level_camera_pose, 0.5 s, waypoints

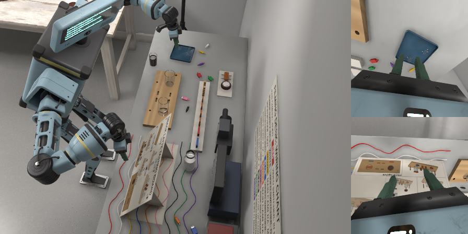R -191 1311 779, 13 99 1, -11 0 99, 72. L 42 1383 1570, 20 98 -1, 3 1 100, 29. Base. Camera 1492, 2 80 59, 100 -2 0
R452828445513599501489500599072 L511846642520598499503501600029 B500500500

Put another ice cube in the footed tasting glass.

L515856659525597498509500600033
